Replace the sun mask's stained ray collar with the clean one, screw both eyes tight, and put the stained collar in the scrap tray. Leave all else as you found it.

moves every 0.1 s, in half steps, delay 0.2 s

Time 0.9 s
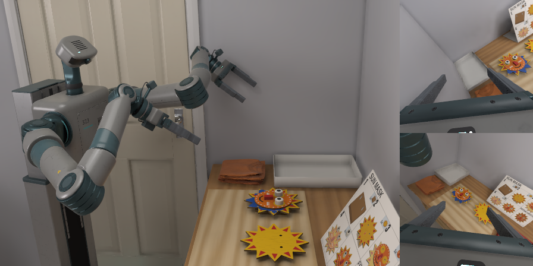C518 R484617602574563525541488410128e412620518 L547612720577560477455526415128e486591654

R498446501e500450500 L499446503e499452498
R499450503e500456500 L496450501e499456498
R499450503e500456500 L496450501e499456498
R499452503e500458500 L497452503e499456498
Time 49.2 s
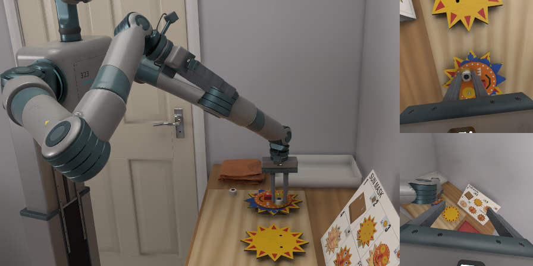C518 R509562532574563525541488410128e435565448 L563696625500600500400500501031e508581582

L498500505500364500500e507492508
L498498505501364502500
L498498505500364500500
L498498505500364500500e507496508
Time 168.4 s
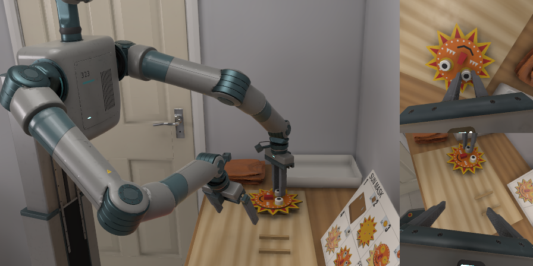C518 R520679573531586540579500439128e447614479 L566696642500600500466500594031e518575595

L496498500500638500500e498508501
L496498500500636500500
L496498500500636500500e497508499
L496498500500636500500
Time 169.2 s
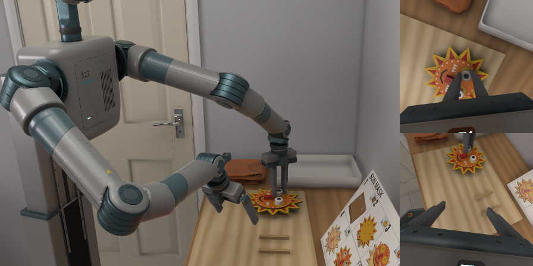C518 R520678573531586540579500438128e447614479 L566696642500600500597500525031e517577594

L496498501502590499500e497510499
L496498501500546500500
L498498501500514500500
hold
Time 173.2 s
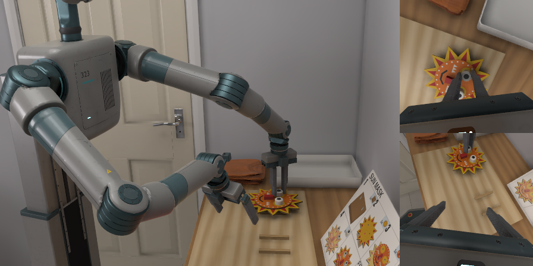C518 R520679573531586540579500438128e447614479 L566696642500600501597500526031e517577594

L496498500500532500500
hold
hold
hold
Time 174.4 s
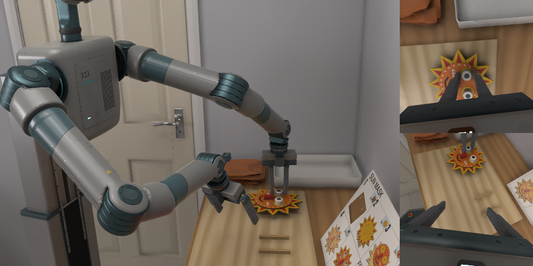C518 R520679573531586540579500438128e447614479 L565695642500600500600500493040e517577594

L473410541491440478500e505422492
L462426558486418469500e510426505
L458442568478404466500e522438528
Re503500501 L455454573472400466500e521468533
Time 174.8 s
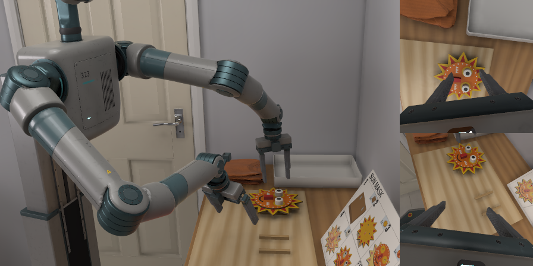C518 R520678573531586540579500439128e447614479 L562679648513599497597488523080e517563591

L461458566471412468500e516496530
Re501492504 L469464553474432476500e515500528
L480478536483456483500e514498525
L488490518490478491500
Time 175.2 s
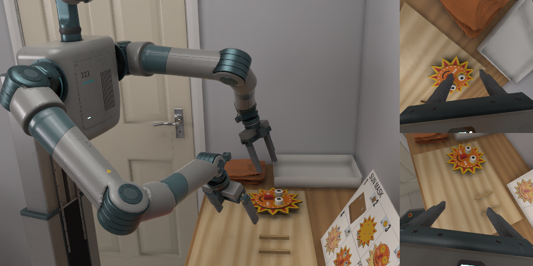C518 R520678573531586540579500439128e447614479 L556672659533594494570480569080e520559595

hold
hold
hold
hold
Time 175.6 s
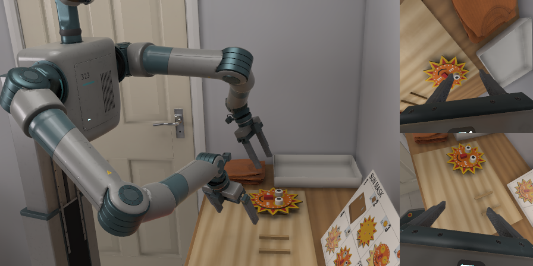C518 R520678573531586540579500438128e447615479 L554671662539592494558481579080e522558598

hold
hold
hold
hold
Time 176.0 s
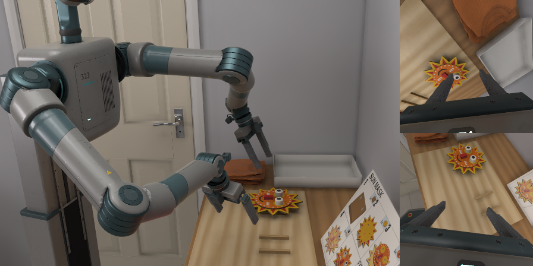C518 R520678573531586540579500439128e447615479 L554671662539592494558481579080e522558599

hold
hold
hold
hold
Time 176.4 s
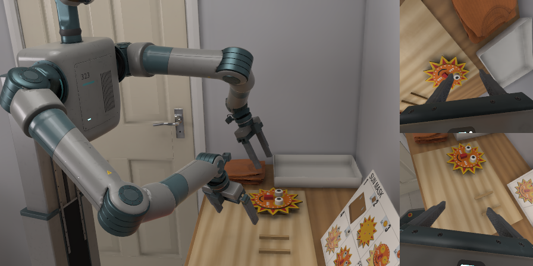C518 R520679573531586540579500439128e447615479 L554671662539592494558481579080e522558599

done
